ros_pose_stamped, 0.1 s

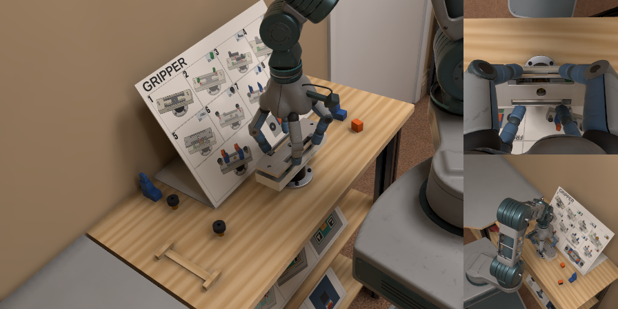R 416 29 96, 1 0 -100, 61 79 0, 82, tips 0 -50 157, 51 0 157, 0 51 158, -51 0 157. Base. Camera -123 581 722, 62 -46 -64, -68 -72 -14
pose: {position: {x: 0.4162, y: 0.0290, z: 0.0964}, orientation: {x: 0.323, y: 0.946, z: -0.001, w: 0.004}}
gripper: {position: 0.0820}
thumb: {thumb_x: 0.0000, thumb_y: -0.0502, thumb_z: 0.1566}
index: {index_x: 0.0505, index_y: 0.0000, index_z: 0.1571}
middle: {middle_x: 0.0000, middle_y: 0.0508, middle_z: 0.1575}
ring: {ring_x: -0.0511, ring_y: 0.0000, ring_z: 0.1574}
base: {forward: 0.0000, left: 0.0000, turn_left: 0.000}

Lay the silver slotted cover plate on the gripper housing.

pose: {position: {x: 0.4162, y: 0.0290, z: 0.0913}, orientation: {x: 0.323, y: 0.946, z: -0.001, w: 0.004}}
gripper: {position: 0.0674}
thumb: {thumb_x: 0.0000, thumb_y: -0.0316, thumb_z: 0.1523}
index: {index_x: 0.0208, index_y: 0.0000, index_z: 0.1485}
middle: {middle_x: -0.0010, middle_y: 0.0198, middle_z: 0.1486}
ring: {ring_x: -0.0203, ring_y: 0.0000, ring_z: 0.1486}
